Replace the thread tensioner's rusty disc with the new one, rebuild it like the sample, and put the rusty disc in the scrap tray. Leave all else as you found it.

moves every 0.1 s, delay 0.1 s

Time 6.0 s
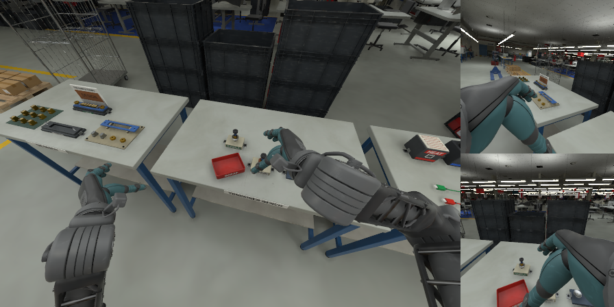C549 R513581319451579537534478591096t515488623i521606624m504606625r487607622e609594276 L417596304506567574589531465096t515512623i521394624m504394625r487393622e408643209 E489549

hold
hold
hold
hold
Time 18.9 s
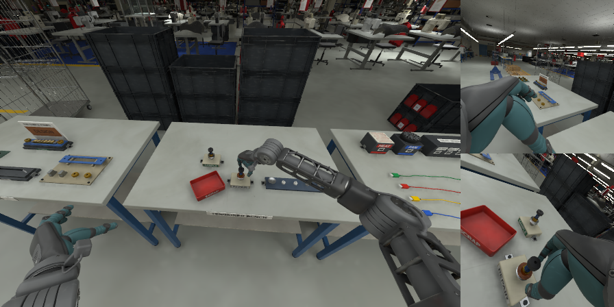C545 R513644366500600500444500583031t515517624i513582625m506544574r490540566e599599289 L408597292496567574592531477096t515512623i521394624m504394625r487393622e412645196 E481545

R524502487500505500500i502492500
R526499510500505500500
R516499526500506499500i499498500
R491499524500506500500
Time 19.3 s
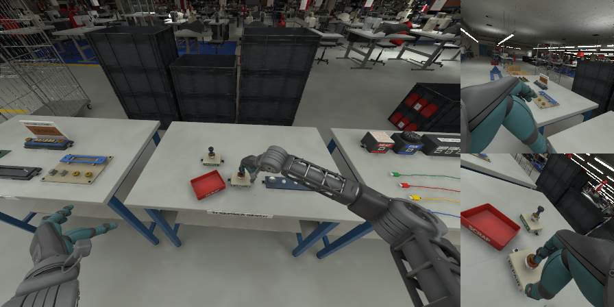C545 R518644360500600500450500586026t515517624i517572625m506544574r490540566e605598286 L408598292496567574592530477096t515512623i521394624m504394625r487393622e412645197 E481545

R472500511500505500500i499503500
R472501490500505500500
R480501473500505500500
R504502474500505499500
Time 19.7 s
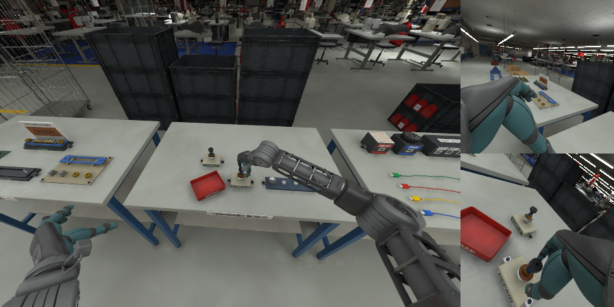C545 R511644365500600500457500590031t515517624i515581625m506544574r490540566e597600290 L408597292496567574592531477096t515512623i521394624m504394625r487393622e412645196 E481545

R524501485500506499500i500496500e522495491
R526500506500506500500
R516499523500505500500i499502500
R494499524500505500500i499504500
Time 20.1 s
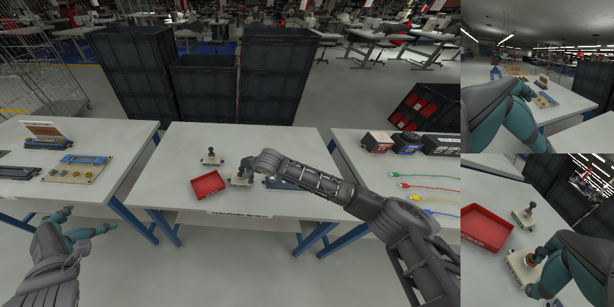C545 R517644359500600500464500593027t515517624i516573625m506544574r490540566e603599287 L408598292496567574593530477096t515512623i521394624m504394625r487393622e412645197 E481545

R476500517500505500500
R478501512500505500500
R488501510500505500500
R497501507
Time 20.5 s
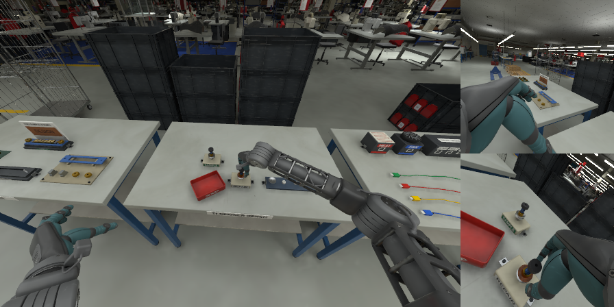C545 R512644368500600499471501596029t515517624i514578625m506544574r490540566e594600291 L408597292496567574592531477096t515512623i521394624m504394625r487393622e412645197 E481545

hold
hold
hold
R500499500t500512500i501488500
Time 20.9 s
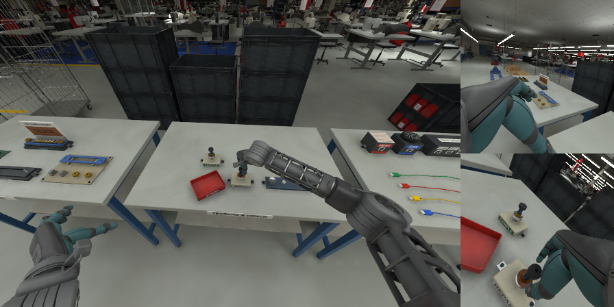C545 R511644370500600500474500597029t515517624i515577625m506544574r490540566e592600292 L408597292496567574592531477096t515512623i521394624m504394625r487393622e412645197 E481545

R499499500
R499499500t500511500i501488500
Rt500501500i500498500
Rt500502499i500496499m500500497r500500498
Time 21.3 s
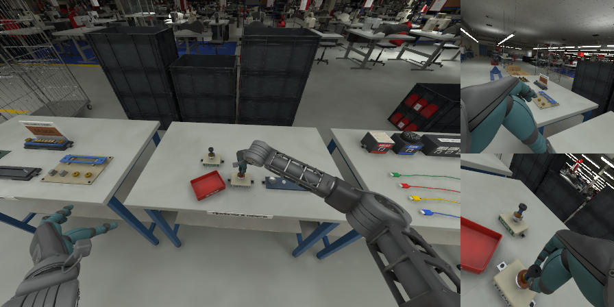C545 R511644370500600500474500597013t515527625i515567626m506544574r490540566e592600292 L408597292496567574592531477096t515512623i521394624m504394625r487393622e412645197 E481545

Rr500500497
Rt501506499i501493499m500500497r500500497
Rm500500497r500500497
Rm500500497r500500497
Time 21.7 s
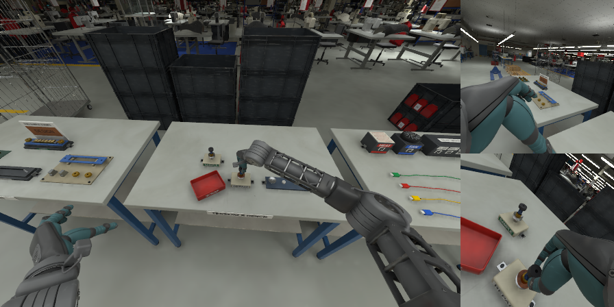C545 R511644370500600500474500597012t515528624i516566626m507544571r490540563e592600292 L408597292496567574592531477096t515512623i521394624m504394625r487393622e412645197 E481545

Ri500494498m500500497r500501498
R500498500r500501498
R500489500m500500498
R501479499
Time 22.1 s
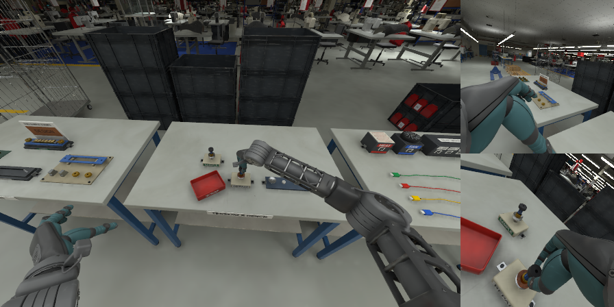C545 R511643370500600500474500597012t515528624i515566625m507544567r490541560e592600292 L408597292496567574592531477096t515512623i521394624m504394625r487393622e412645197 E481545

R506478499500501500500
R512484499
R525494498
R537503497e530495488
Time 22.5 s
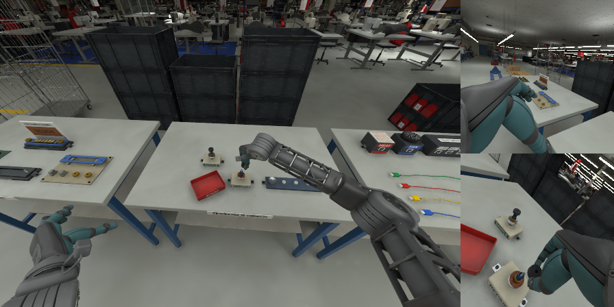C545 R514635369500600500475500597012t515528624i515565625m507544566r490541559e594598292 L408597292496567574592531477096t515512623i521394624m504394625r487393622e412645197 E481545

R546509497500501500500e536493484
R549509497e537495480
R550510496500501500500e535494479
R550510496
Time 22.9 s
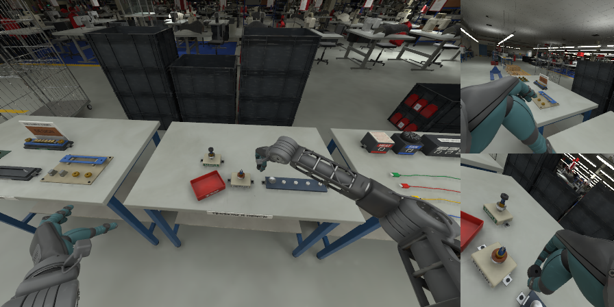C545 R534639368500600500476500597012t515528624i515565625m507544566r490541559e608596285 L408597292496567574592530477096t515512623i521394624m504394625r487393622e412645196 E481545

R550510496500501500500
R550509496500501500500
R550510496
R550510497500501500500
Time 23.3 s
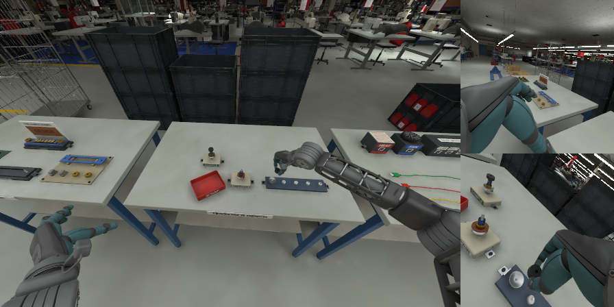C545 R556643366500600500477500597012t515528624i515565625m507544566r490541559e622592275 L408597292496567574592531477096t515512623i521394624m504394625r487393622e412645196 E481545

R550509497
R550509496500501500500
R550510496
R548510497500501500500
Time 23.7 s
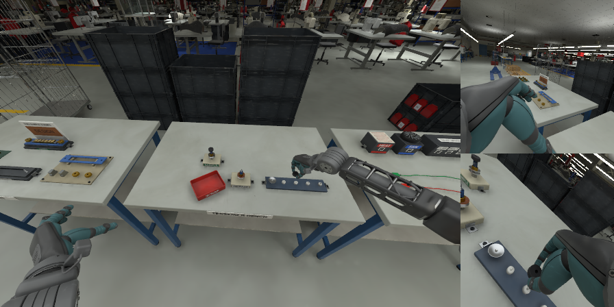C545 R577647364500600500478500598012t515528624i515565625m507544566r490541559e631586265 L408597292496567574592531477096t515512623i521394624m504394625r487393622e412645196 E481545

R543512497
R535514497500501500500
R520517498
R507518500
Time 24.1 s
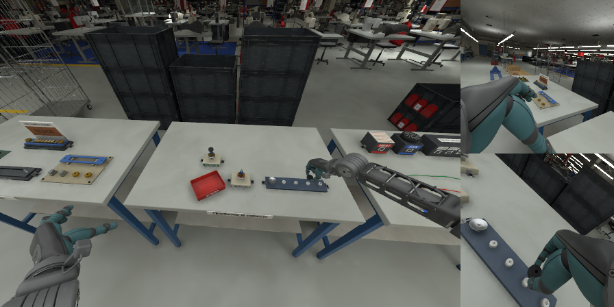C545 R595653362500600500480500598012t515528624i515565625m507544566r490541559e636581259 L408598292496567574592531477096t515512623i521394624m504394625r487393622e412645196 E481545

R501512500
R500505500t500506499r500501500
hold
hold
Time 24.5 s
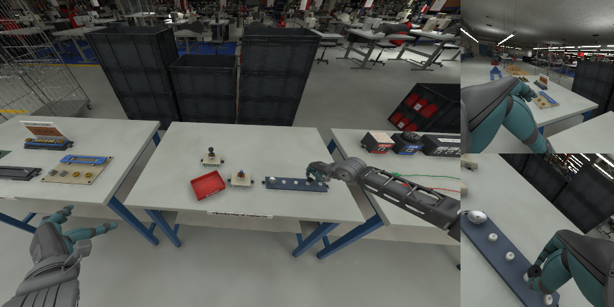C545 R595657362500600500480500598012t515527624i515565625m507544566r490542559e636582259 L408598292496567574592531477096t515512623i521394624m504394625r487393622e412645197 E481545

R499502501
R500503502
R500504501
R500505500
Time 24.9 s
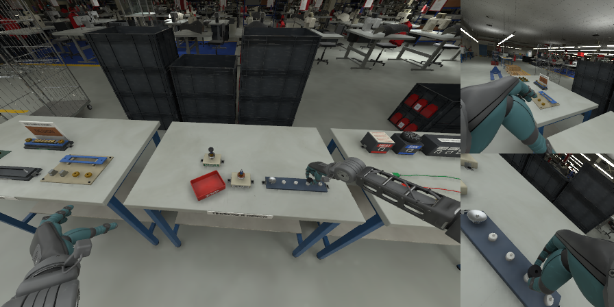C545 R595658363500600500480500598012t515528624i515565625m507544566r490542559e636583259 L408597292496567574592531477096t515512623i521394624m504394625r487393622e412645197 E481545

R500506500
R501506500
R501505500
R500503500
